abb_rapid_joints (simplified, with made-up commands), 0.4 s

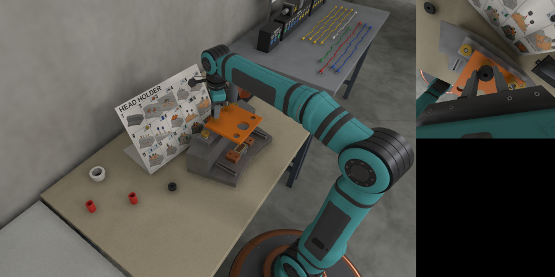R joints -18 -6 101 0 84 117, 571 166 222, 0 0 -100, 99 -15 0, 32. Base. Camera -211 488 949, 65 -24 -72, -35 -94 1
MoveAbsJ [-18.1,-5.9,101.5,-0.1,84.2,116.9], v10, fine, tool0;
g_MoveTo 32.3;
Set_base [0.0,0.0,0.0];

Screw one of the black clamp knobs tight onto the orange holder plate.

MoveAbsJ [-18.0,-5.9,101.6,0.2,83.9,117.9], v10, fine, tool0;
g_MoveTo 44.3;
Set_base [0.1,-0.1,0.0];
